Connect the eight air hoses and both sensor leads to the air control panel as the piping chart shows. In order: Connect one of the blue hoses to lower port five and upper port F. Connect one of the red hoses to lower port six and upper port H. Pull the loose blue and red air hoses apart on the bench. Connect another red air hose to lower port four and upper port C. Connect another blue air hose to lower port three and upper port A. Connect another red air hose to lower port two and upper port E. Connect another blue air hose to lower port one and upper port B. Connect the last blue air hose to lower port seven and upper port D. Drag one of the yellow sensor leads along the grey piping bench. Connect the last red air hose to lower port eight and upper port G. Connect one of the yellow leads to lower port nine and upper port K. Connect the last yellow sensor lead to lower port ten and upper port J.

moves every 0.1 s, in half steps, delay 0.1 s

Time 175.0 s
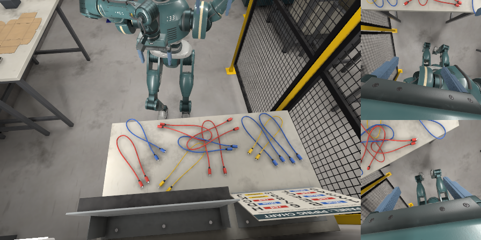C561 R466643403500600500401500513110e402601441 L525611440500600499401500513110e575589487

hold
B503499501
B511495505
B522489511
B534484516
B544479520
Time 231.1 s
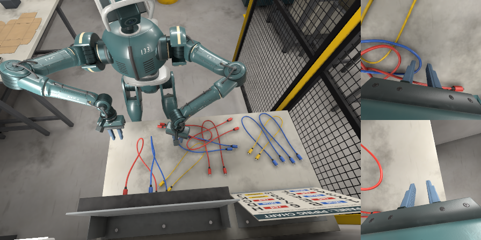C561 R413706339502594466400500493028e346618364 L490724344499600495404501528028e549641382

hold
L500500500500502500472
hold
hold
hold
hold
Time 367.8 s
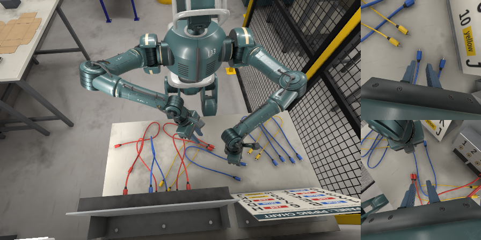C561 R512682327545587480460500408028e417617360 L565714312538592488470500405028e597634360

L504504502500490500500
L502500500500496500500
L500500500
hold
hold
L512516501500498500500
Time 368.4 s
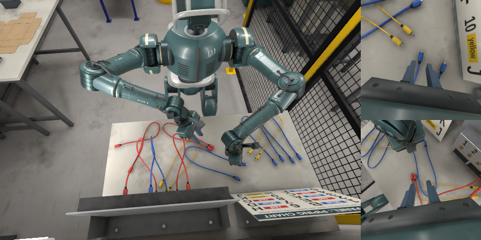C561 R513682328545587480460500408028e417617360 L565714312540591491477500403028e596635360

L524532500
L526542498
L520536496
L510522499
hold
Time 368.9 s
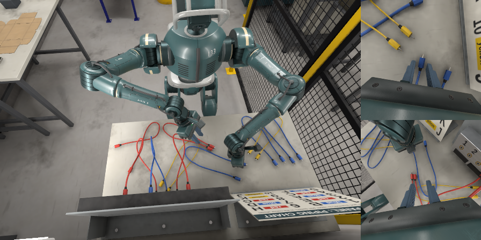C561 R513682328545587480460500408028e417617360 L570721312540591491478500403028e598639360

hold
hold
L500500498500500500472
hold
hold
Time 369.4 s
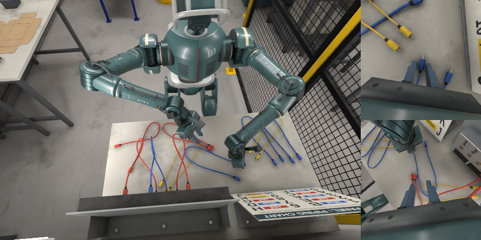C561 R513682328545587480460500408028e417617360 L571722312540591491478500403020e599639360

hold
hold
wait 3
L500478502
L500456506496498502500
L500452524475494506500e536460525
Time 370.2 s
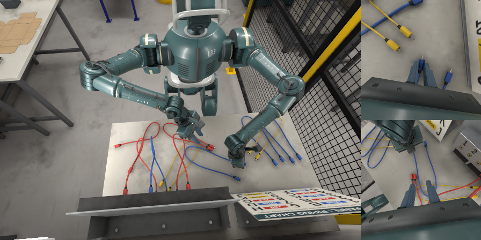C561 R513682327545587480460500408028e417617360 L570721312540591491478500403014e599639360

R502502498 L501468544455492509500e553464536
R515510489 L498482554447490510500e563494539
R530522478 L496492552449490512500e561534535
R538530471 L494498546451492512500e561590535
R545534465e527506482 L496498530453492510500e559638541
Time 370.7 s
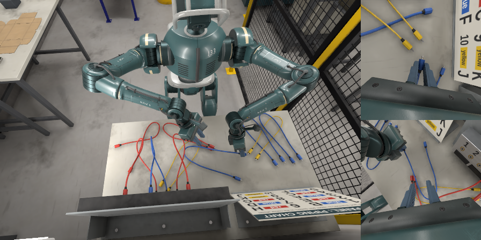C561 R516684325545587480460500408028e420618357 L570713322536585461485464408014e612635369

R547536464e550526472 L503496516455490507500e542652549
R549538462500500500500e552532470 L507494511458490505500e526638550
R560544454e565536469 L508494497460490505500e513602545
R572556445e583548468 L508498479464492503500e502574532
R583562438e595558469 L508498473474494502500e498546520
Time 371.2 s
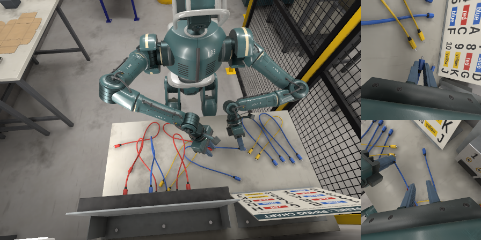C561 R529694316546587481461500408028e435625350 L570712327535566433494431428013e622668380

R585564434e598566477 L506500480484498501500e497526512
R581560438498498498500e597570487 L503500490492498499500e499518508
R575554444 L500500494496500500500e497516508
R556542456 Le500510506
R536526471
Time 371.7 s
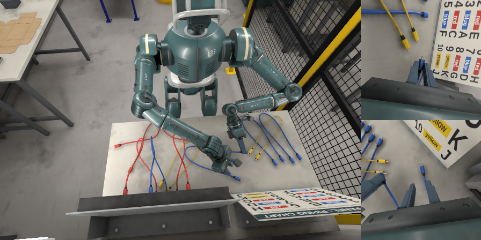C561 R550710300546587482462501408028e460642345 L571712322537556426495421438013e622676384

R521514484
R511508491
R504504494
hold
hold
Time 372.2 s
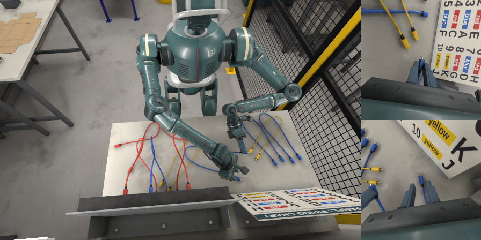C561 R555714296547586481461501408028e468648346 L571712322537556425495421439013e622676384

R506518498500502500500
R513538493498504502500
R517546493
R517536491
R510520495
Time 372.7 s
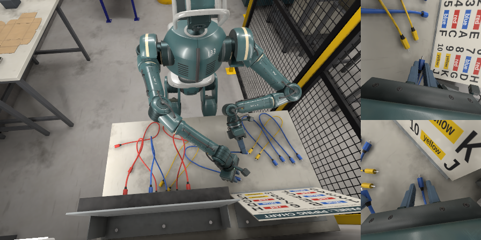C561 R558720295546587480460500408028e472652347 L571712322537556426495421439013e622676384

R504508498
hold
hold
R500500500500500500472
hold
hold
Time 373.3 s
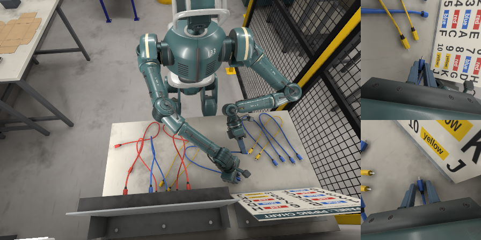C561 R559723294546587480460500408024e475655348 L571712322537556426495421439013e622676384

hold
hold
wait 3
R500476500
R494448504500502500500
R473420516500512500500e451422486 Le500500500
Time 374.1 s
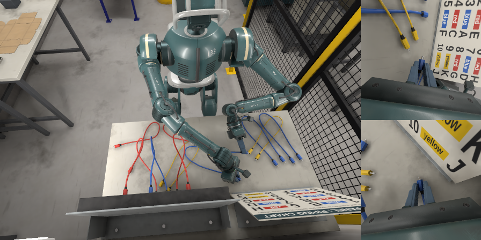C561 R559722294546587480460500408014e474654348 L571712322537556426495421439013e622676384

R449410532502522500500e427396488
R430404545502528500500e416380499
R422406550502532500500e419380514 L498498500
R418406552502534500500e424386526 L492492497500504500500
R416408552502536500500e429396537 L483482493502512500500e500504502
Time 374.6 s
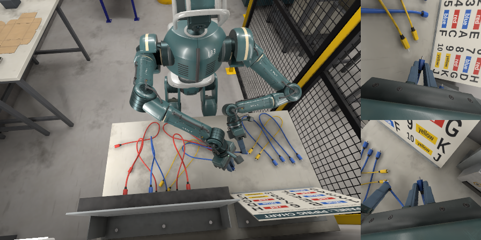C561 R546699302541586471443499418014e457628347 L571712322536556425495421439013e622676384

R414408548502536500500e430406545 L457460481504530500500e498510504
R410410543502538500500e432416551 L430438469504546498500e494500494
R402414528502540500500e430430555 L411420461504560496500
R393420510502542500500e428446555 L401414458506566494500
R387432485504542500500e428466549 L393420456508572495500
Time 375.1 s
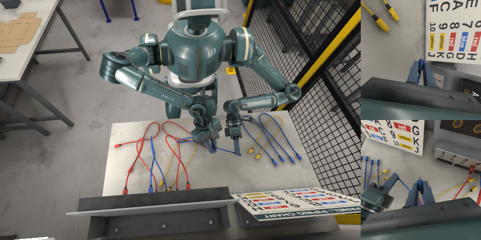C561 R523675313530586459419500441014e438604359 L558701316513559420476424440013e621675382

R382444465502542502500e435482539 L383436455508576495500
R382460443502540502500e446496528 L377466452507578492500
R385470429502538500500e458504519 L373496450505578490500
R394480424500536500500 L377526450505574490500
R403486426500532500500 L383544451503568492500
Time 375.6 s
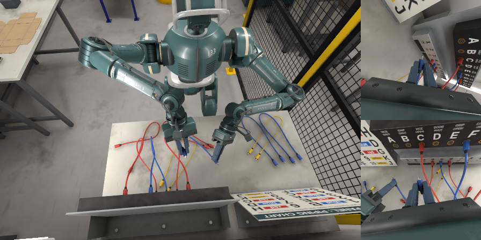C561 R493661303513587453404500473014e422600368 L527688303466566433437431464013e612664370

R428492444500524502500 L400552450501556492500
R455494462500514502500 L420554446500542494500
R477496480498508502500e492514493 L442550445500524496500
R489498489500504500500e491516491 L460546447
R494500496500502500500 L473538454
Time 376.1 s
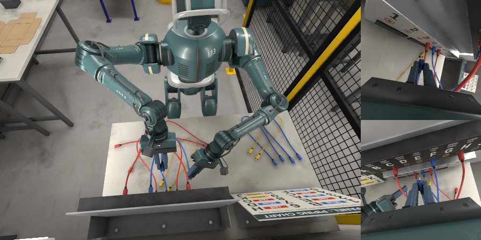C561 R477659290504587451400500492014e418604367 L503700289444570456424435494014e592665359

L485530465
L492520479
L495510488
L498506494
hold
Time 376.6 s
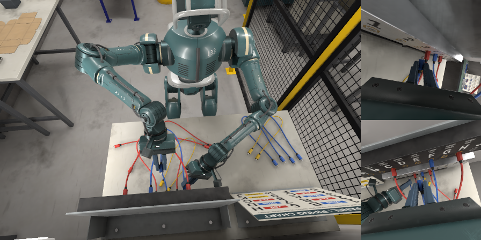C561 R476659289503587451400500493014e418605367 L499706281444570456424436495014e582667357

hold
hold
hold
hold
L515510491500498500500
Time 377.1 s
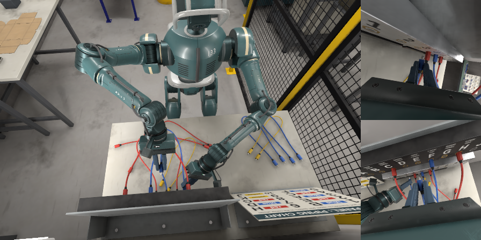C561 R476659289503587451400500493014e418605367 L499706281444570456424436495013e582667357

L525518484502496500500
L521516482
L507504485500498500500
L501500486
L501500484
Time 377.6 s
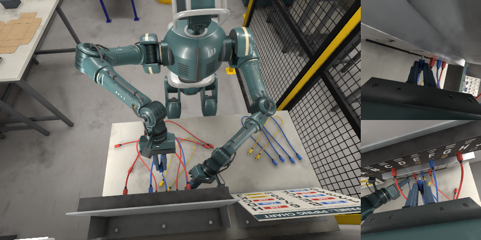C561 R476659289503587451400500493014e418605367 L502709277445570455424436492013e582669357

L504500480498498500500
L506500474496496500500
L508500473494496500500
L510498473494494500500
L510498475
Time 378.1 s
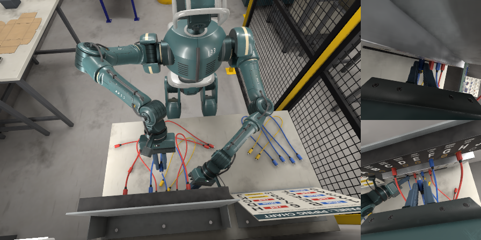C561 R476659290503587450400500493014e418605367 L502709275445570455424436493013e579669357

L510498477494494500500
hold
hold
hold
hold
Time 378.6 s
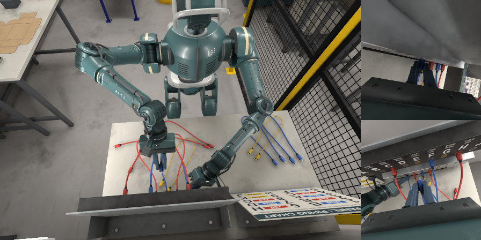C561 R476658290503587450400500493014e418605367 L502709275445570455424436493013e579669357

L505500490498496500500
L502500502500498500500
L502500506
hold
hold
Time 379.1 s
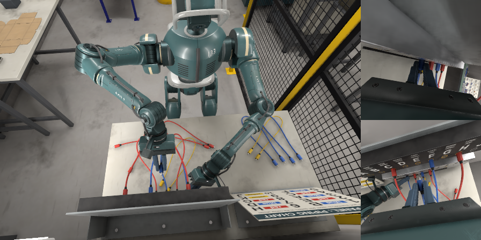C561 R476659289503587451400500493014e418605367 L502709275445570454424436493013e580669357

hold
hold
hold
hold
L502500506502502500514
hold
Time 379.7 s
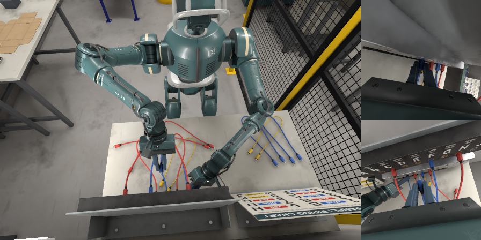C561 R476659289503587451400500493014e418605367 L502709275445570454424436493013e580669357

hold
L500500500
R511500511 L505494508
R529500534 L516482525
R554500558 L539474539
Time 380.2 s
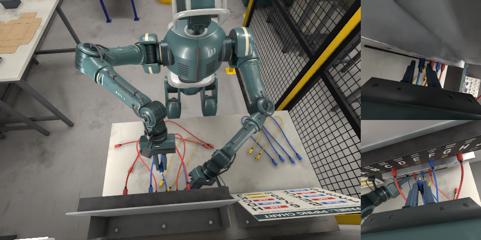C561 R477659290503587451400500493014e418604367 L503708276445570455424436493027e581669357

R572502578 L565478545e585490523
R586502581502500500500e544468505 L587488545
R597502572e560468497 L599496542500500500500
R605502538e579478484 L601500544
R611502493e597496469 L600502552
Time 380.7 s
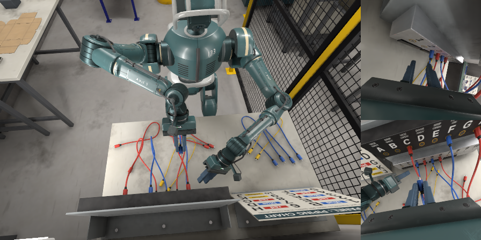C561 R495659308503587451400500493014e427598368 L520704287445570454424436493027e602667364

R604506456e603514462 L587508571503500486500
R591508435e597528461 L567512597507502462500
R570518427e581538464 L545514618510504445500
R548528427e563544469 L534514629511502439500
R527536432e544544473 L528514627511502441500
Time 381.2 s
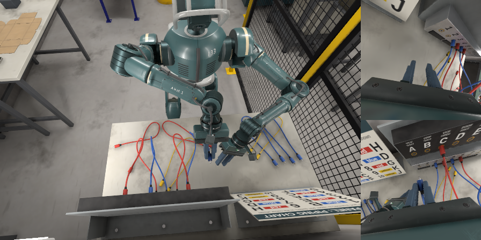C561 R521662299503588452400500493014e452602359 L540705309462582458412454491027e620662376

R513540439e530542478 L525512620512502445500
R504536450 L521508596510502455500
R501528462 L515506565506500468500
R500518476 L509504539503500482500
R499510486 L504502520503500490500
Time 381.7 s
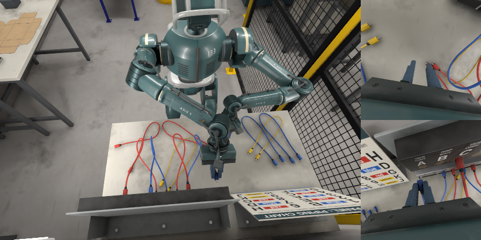C561 R525671285504587452400500493014e461612353 L545707335499594465401495490027e618656373

R498504494 L501500510
R500502498 L502500504502500498500
hold
hold
hold
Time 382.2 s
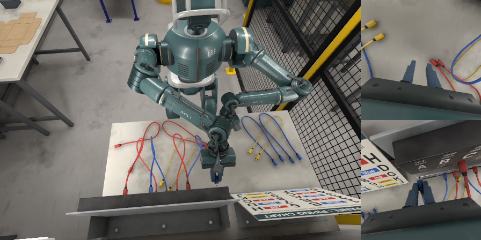C561 R525672283504587451400500493014e462613352 L546707338503594466400500490027e617655372

hold
R486496495500498500500
R477494488
R479496484 L498500500
R493500487
R501500486498500500500
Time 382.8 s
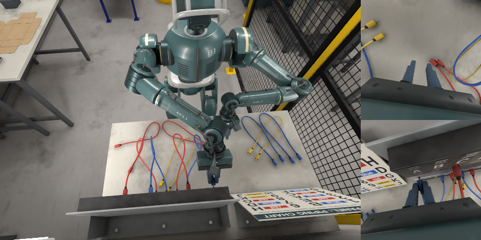C561 R522672281504587451400500492014e459614352 L546707338503594466400500491027e617655372

R503498484
R501498482496500500500
R500498478
R500498476494502500500
R498496476492502497500
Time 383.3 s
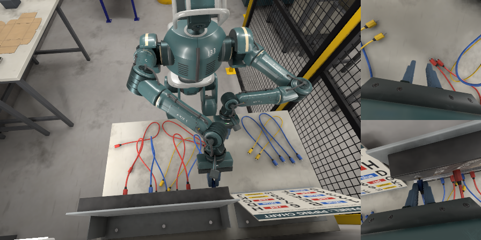C561 R522671278504587451400500492014e461615351 L546707339503594466400500490027e617655372

R498496476
hold
R497496482
hold
hold
R498498494496500500500
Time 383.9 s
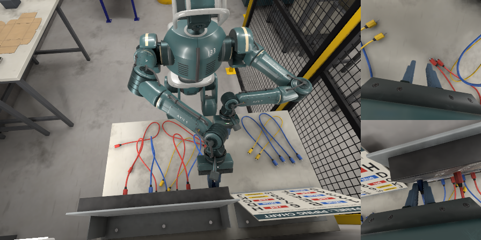C561 R522671277504587450400500492014e461616351 L546707339503594466400500490027e617655372

R498500504498500500500
R500500506500500500500
hold
hold
R500500504500500500514
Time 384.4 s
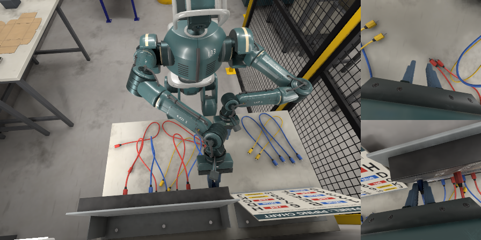C561 R522671277505586449400501492014e460616351 L546707338503594466400500490027e617655372

hold
hold
hold
R500498502 L496496502500502500500
R499490510e497484508 L475478512500510500500
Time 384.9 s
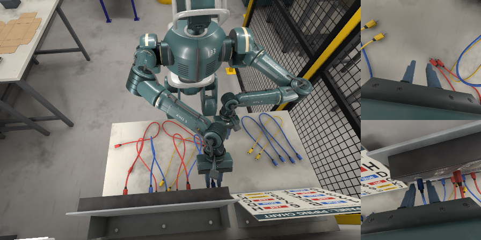C561 R522671278505586449400501492028e460615351 L546707338503594466400500490027e617655372

R496478522 L450454524502520502500
R489466537502500500500 L427434534504530504500
R478462548504502500500 L412422543504538504500
R459466557506506500500 L400422548504542506500
R443474562510508501500 L392432554506544506500
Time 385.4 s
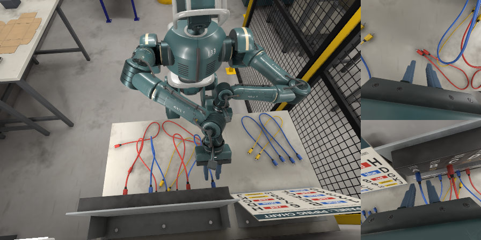C561 R520665285504587450400501492028e455609354 L532695344494595468401497511027e609650365

R433480563512510501500e434464529 L383456557508548505500
R431482565512510501500e433466533 L379484561508552505500
R431482565512510501500e431472535 L381520559508552507500
R431482565512510499500e431478535 L387550557508550507500
R433484561512510499500 L398574552508546505500
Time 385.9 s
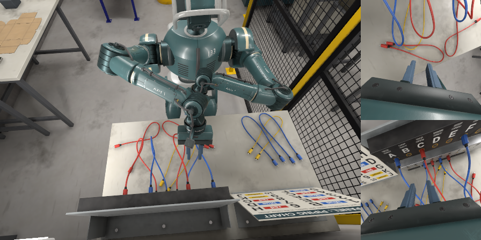C561 R503659301500590457400500501028e438600362 L501687359478596481415491552027e585647355

R439484557510510501500 L408588547508542503500
R452488546508508501500 L416592544508538503500
R467490532506504500500 L425586538506534504500
R478494520504504500500 L444566528504526502500
R487498513504502500500 L465542517502516502500
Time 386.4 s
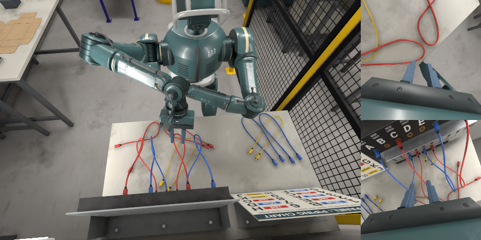C561 R489655314498593464400501508028e424597370 L478708371471596498440484578027e565660354

R491500507 L483522509502508502500
R496498504 L492512503500504500500
L496506502500502500500
hold
hold
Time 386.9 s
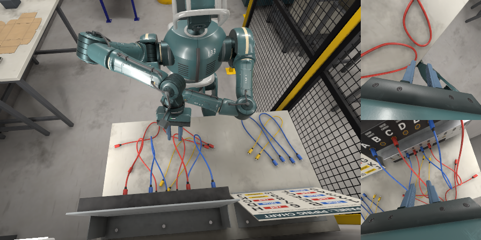C561 R487655316497594466400500508028e422597371 L472714373471596501447483583027e560664355

L502500498
L502502498
L501512492
L501524484
L499534484
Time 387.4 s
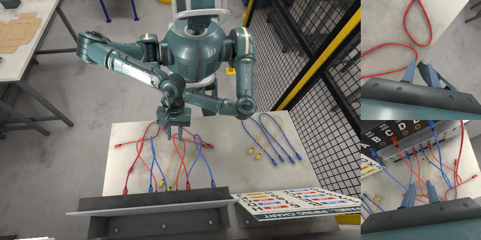C561 R487655316497594466400500508028e422597371 L472715373471596501447483583027e560665355

L497536490e502510502
L492532495
L492526497
L496516500
hold
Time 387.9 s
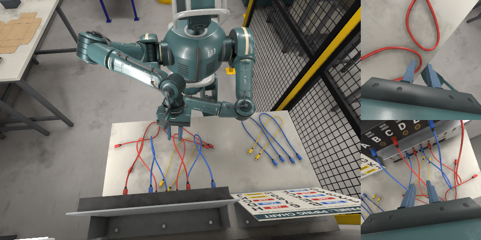C561 R487655316497594466400500508028e422597371 L471724370471596501447483583027e560668356

L500504500500500500472
hold
L498502504
hold
hold
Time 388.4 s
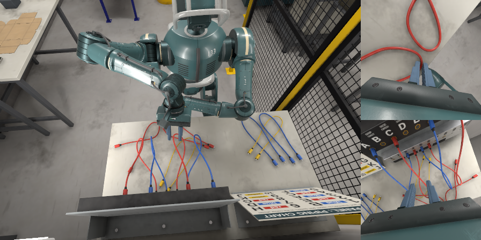C561 R487655316497594466400500508028e422597371 L471724370471596501447483583005e560668356

hold
hold
hold
hold
L508484499500506500500
